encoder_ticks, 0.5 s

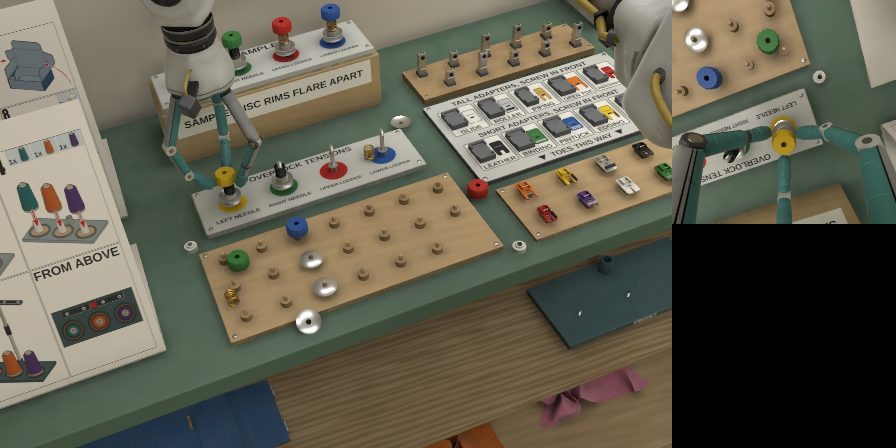R joints 18 93 -27 67 -84 81 -162, 394 -711 54, 0 0 -100, 74 -67 0, 33, tips 0 -23 200, 19 11 200, -19 12 200. Torso joints 350. Base. Camera 368 112 732, -10 -71 -70, -97 22 -9
2258,3103,1741,2807,1094,2968,202,33,0,-23,200,19,11,200,-19,12,200,350,0,0,2048

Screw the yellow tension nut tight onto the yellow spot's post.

2258,3100,1745,2806,1092,2974,434,9,0,-17,200,14,8,200,-13,7,200,350,0,0,2048
